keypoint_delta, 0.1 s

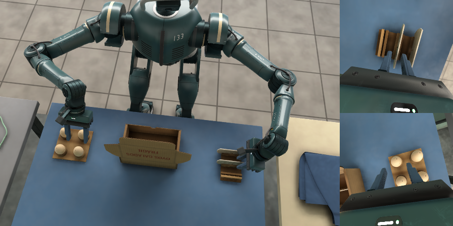R -306 1099 470, -8 87 -48, -99 0 15, 55. L 310 1138 397, -33 94 3, 11 1 99, 26. Base. Camera 1189, 3 88 47, 100 -4 0

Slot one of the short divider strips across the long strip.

R500500500 L500500500499500495500500504 B500500500
